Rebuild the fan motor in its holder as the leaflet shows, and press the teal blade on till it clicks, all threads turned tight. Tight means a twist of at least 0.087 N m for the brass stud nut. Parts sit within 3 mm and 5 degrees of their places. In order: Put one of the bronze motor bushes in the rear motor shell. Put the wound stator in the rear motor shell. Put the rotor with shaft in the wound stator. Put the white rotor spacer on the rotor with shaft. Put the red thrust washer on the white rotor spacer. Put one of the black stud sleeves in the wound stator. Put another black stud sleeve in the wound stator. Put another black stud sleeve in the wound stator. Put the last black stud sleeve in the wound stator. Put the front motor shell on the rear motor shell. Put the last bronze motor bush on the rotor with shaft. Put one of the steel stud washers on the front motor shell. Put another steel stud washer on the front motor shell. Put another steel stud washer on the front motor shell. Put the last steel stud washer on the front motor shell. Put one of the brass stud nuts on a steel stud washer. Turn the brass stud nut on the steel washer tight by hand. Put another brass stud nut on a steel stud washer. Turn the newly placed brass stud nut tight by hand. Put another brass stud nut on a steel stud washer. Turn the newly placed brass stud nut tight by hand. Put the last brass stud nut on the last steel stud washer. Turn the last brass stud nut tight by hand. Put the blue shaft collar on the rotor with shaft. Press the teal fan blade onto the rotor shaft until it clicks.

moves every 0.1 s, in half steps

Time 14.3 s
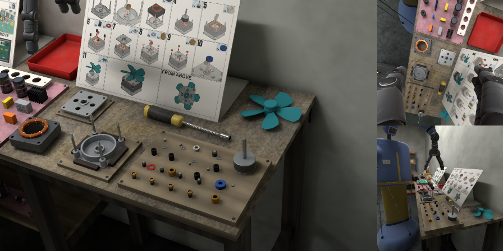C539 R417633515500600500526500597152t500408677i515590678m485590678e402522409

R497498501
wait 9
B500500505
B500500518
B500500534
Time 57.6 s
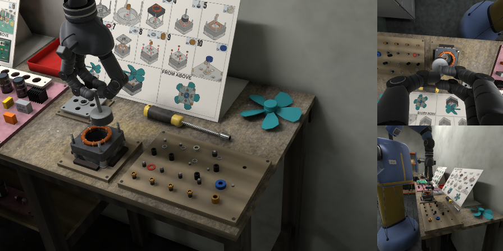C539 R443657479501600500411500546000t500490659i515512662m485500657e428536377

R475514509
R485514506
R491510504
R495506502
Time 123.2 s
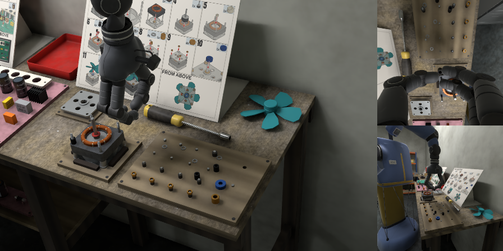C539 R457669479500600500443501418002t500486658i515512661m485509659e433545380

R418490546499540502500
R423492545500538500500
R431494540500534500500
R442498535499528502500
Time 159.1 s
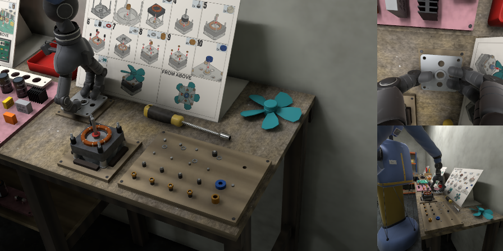C539 R422693524500600500547500588028t500474658i515524660m485524660e440560428

Rt500505500
Rt500503500i500495500m500495500
Rt500503500i500495500m500495500
hold
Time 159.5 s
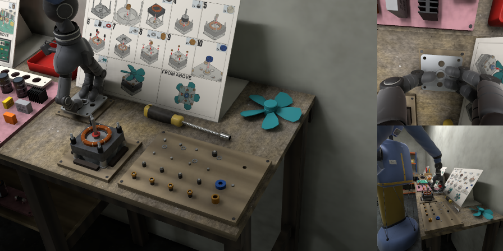C539 R422693524500600500547500588016t500480659i515518660m485518660e440560428

Rt500499500i500500501m500500501
R497500501t500502498i500498499m500498499
Rt500505496i500495497m500495497
Rt500508495i500493496m500493496
Rt500508496
Rt500509496i500493497m500492497
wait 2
R499488502m500492496
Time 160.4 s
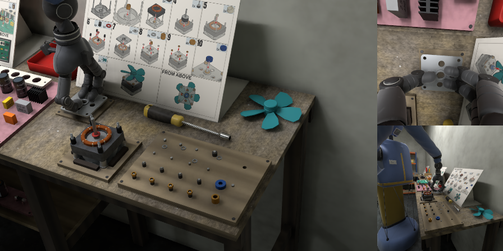C539 R422693524500600500547500588014t500480658i515517660m485517660e440560428

R499476502
R498462499
R502450492
R509436475e490458460
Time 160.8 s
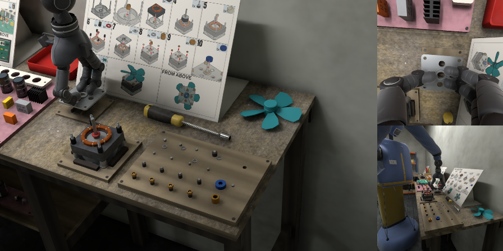C539 R422686523500600500547500588014t500481658i515517660m485517661e439556425

R516426454e488450439
R525432429e489456416
R532446413e490468401
R535458403499500502500e488474393
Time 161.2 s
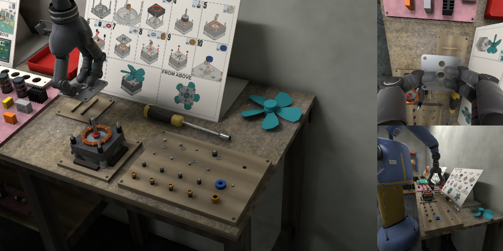C539 R428672509501600501547499588014t500481658i515517660m485517661e436546408

R537466402e486482397
R535472407e485486403
R531476414e483490414
R526480428e485492428
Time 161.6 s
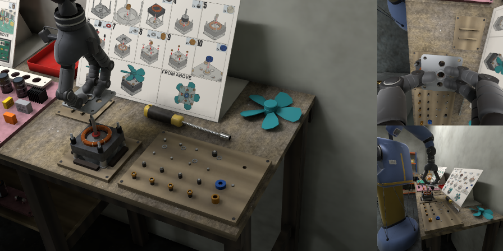C539 R435666491500600501547499589014t500481658i515517660m485517661e433542386

R521486441e488496443
R515494456e492502459
R510504469e495506472
R505508482e500510484
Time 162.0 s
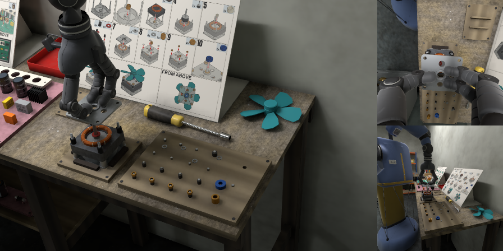C539 R440665478500600501547500588014t500481658i515517660m485517661e431541376

R502510492e504512493
R499508497
R498506499
R497502501
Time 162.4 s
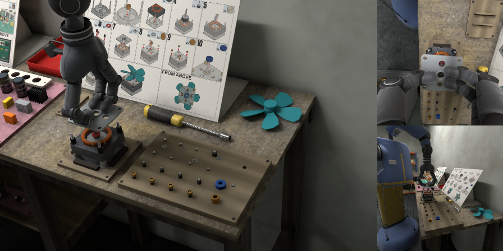C539 R441667476500600500547500588014t500481658i515517660m485517661e431543375

R499502502
hold
hold
R496496503
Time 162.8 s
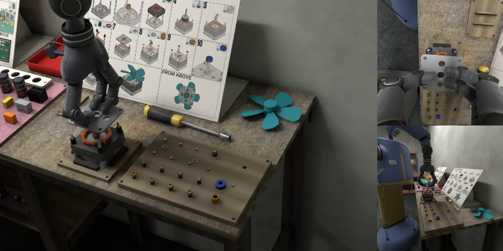C539 R441668476500600500547500588014t500481658i515517660m485517661e431543375

hold
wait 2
R496498503
R493500505
R490500506500498500500
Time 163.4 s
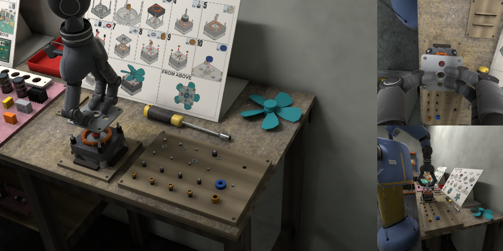C539 R440668477500600500547500588014t500481658i515517660m485517661e432543376

R488500505
R488500505
R490502506
R493504505
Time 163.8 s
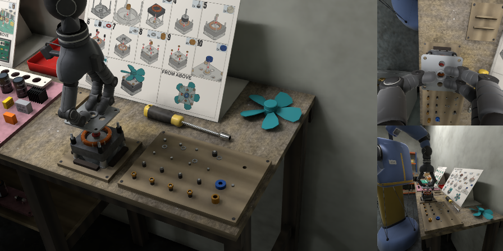C539 R438669478500600500546500589014t500481658i515517660m485517661e432544376

R496506503
R497508501
R499508502500498500500
R498508504
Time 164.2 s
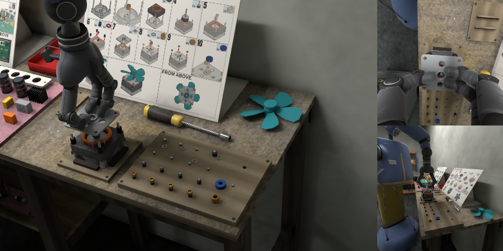C539 R438671478500600500545500589014t500481658i515517660m485517661e433545377

R496508503
R497510501
R497508501
R499508502
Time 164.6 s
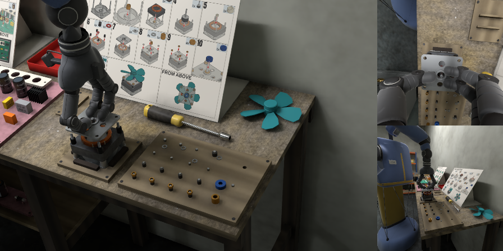C539 R438673478500600500545500589014t500481658i515517660m485517661e434547377

R498508504
R496508503e503504504
R497508501t500508496i500492496m500491495
R499506502
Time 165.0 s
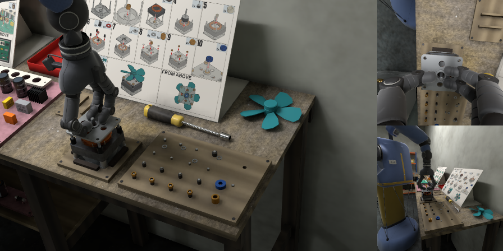C539 R438676478500600500545500589014t500481658i515517660m485517661e434548378

R499508502
R497508501
R497508501
R497508501
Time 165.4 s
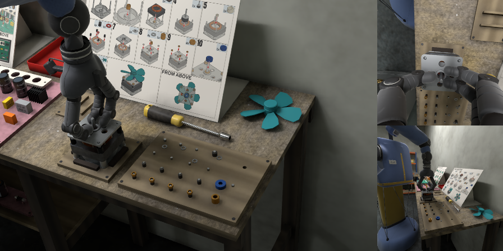C539 R438678478500600500545500589014t500481658i515516660m485517661e435549378

R497508501
R497508501
R497508501
R497506501
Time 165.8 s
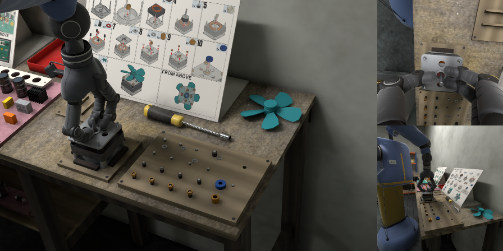C539 R438680478500600500545500589014t500481658i515516660m485517660e436551378

R497498501
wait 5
Rt500505498i500495498m500495497
Rt500501500i500499500m500499500
R499496502t500499500i500501500m500501500
Rt500497500i500503500m500503500
Rt500495500i500504500m500504500
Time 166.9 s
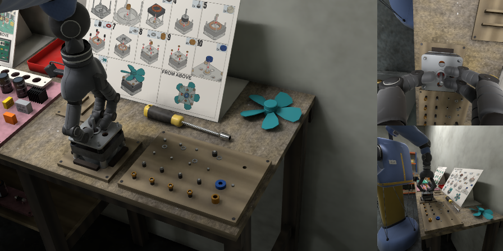C539 R438679478500600500545500589017t500479659i515518661m485519661e436551378

Rt500495500i500507500m500506500
Rm500504500
hold
hold
Ri500500499
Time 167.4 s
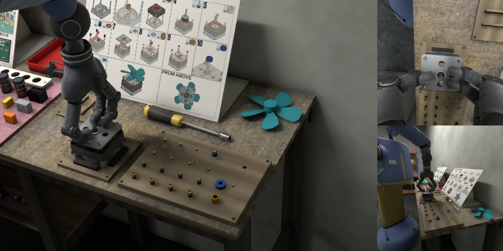C539 R438679478500600500545500589026t500475659i515523660m485523661e436551378

hold
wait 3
R497480501
R497460501
R503446499
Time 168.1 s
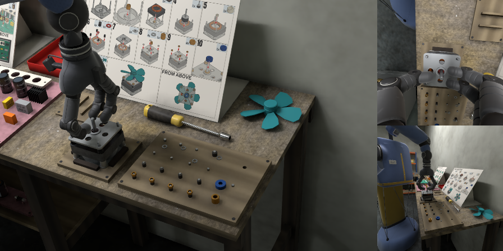C539 R438676477500600500545500589026t500475659i515523660m485523661e434548377

R509444496t500504500i500497500m500497499
R531458481500498500500t500503499i500499500m500498499e482476479
R554478463500496500500t500503500i500497500m500497499
R573498449500494500500t500501499
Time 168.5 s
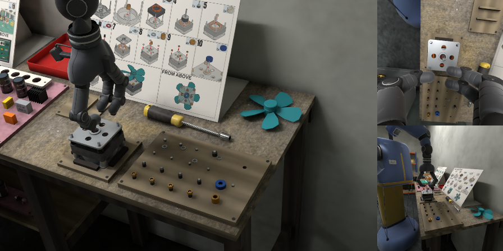C539 R447667472500600501543499590021t500478658i515521660m485521660e431543372

R586510442498492499500t500504498i500496498m500495498
R591516438498492499500t500500499i500499500m500499500e498518467
R593516439498492499500t500503499i500497499m500497499e497514469
R591516438498492499500t500499502i500501501m500502501e498516474
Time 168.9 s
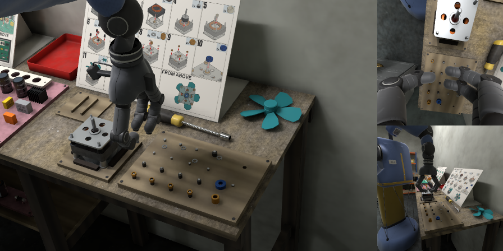C539 R465670460499600500538500592017t500479657i515519659m485519659e430547364

R592516436499490497500i500501501e501520478
R591516438499490497500m500502501e502518483
R591516438499492497500e504518489
R586516442499494497500e506518497
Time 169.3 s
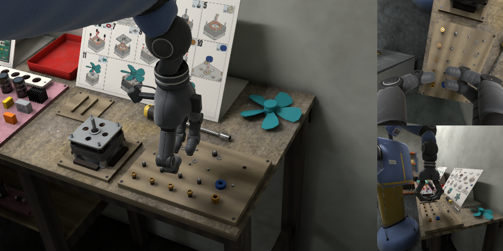C539 R488675444499600500531500595018t500479659i515520660m485520660e430550360

R579516447499494497500e507518499
R564518457499494497500
R550522466499494497500
R535524478
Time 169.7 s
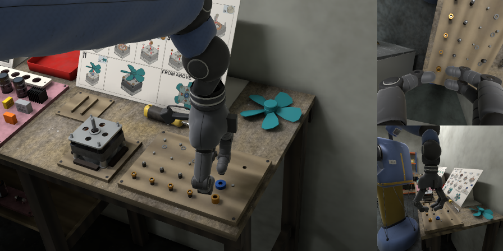C539 R501680435499600501527500596018t500479659i515520660m485520660e431554360

R521524486
R510520494
R503514499498498499500
R496510503
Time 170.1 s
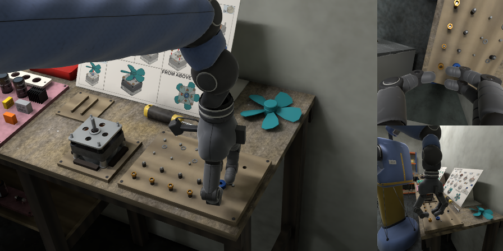C539 R504684434500600500526500596018t500479659i515520660m485520660e433557361

R496506503
R499502502
R499500502
hold
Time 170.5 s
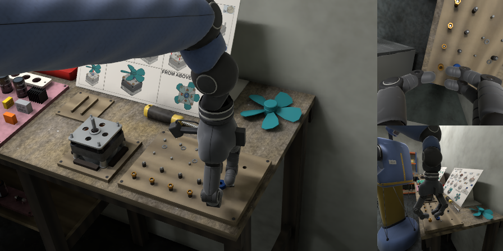C539 R504685434500600500526500596018t500479659i515520660m485520660e433558361

hold
R497498501
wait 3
R496508503
R496516503e507528495
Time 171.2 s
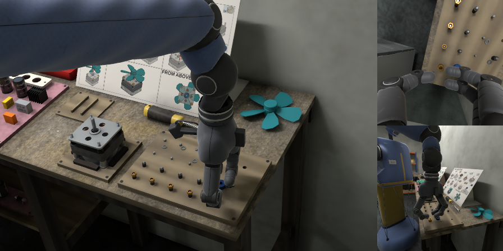C539 R503686434500600500526500596018t500479659i515520660m485520660e434558361

R497518501e509536491
R497512501e507532490
R496508503
R499504502
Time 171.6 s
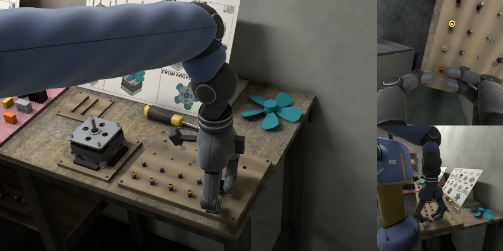C539 R503690434500600500526500596018t500479659i515520660m485520660e435564359

R499502502
hold
Rt500505500i500496500m500496500
Ri500495500m500495500
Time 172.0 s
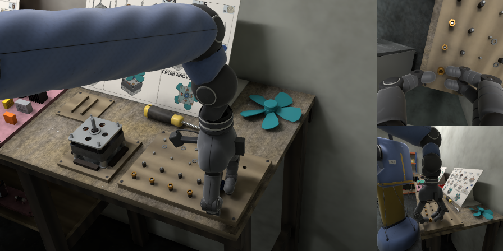C539 R503691434500600500526500596017t500480659i515519660m485520660e435564359

Rt500505500
Rt500504500i500495500m500495500
Ri500495500m500495500
Rt500498500i500500499m500495500
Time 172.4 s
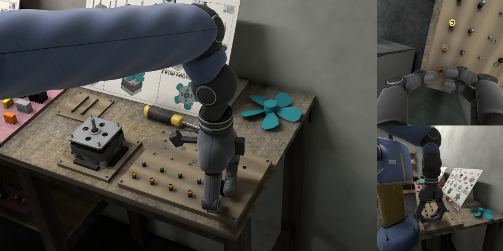C539 R503690434500600500526500596007t500484659i515515661m485513660e435564359

Ri500500499m500495500
Rm500495500
Rt500502499i500499500m500501500
Rt500504498i500497499m500500499
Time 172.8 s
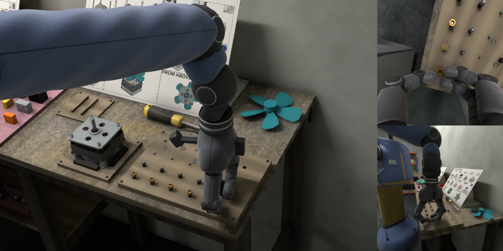C539 R503691434500600500526500596007t500483659i515515660m485508660e435564359

Rt500506500i500495500m500498500
Rt500501500i500499500m500499500
Rt500502499i500498499m500498500
Rt500501498i500498498
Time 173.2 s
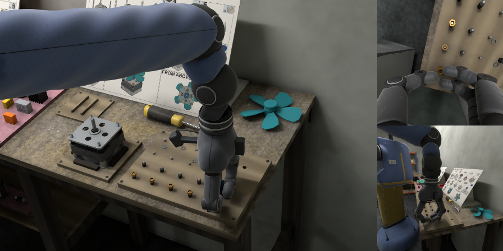C539 R503691434500600500526500596004t500485659i515515661m485508660e435564359

Rt500503498i500496498m500498499
hold
hold
R498488504
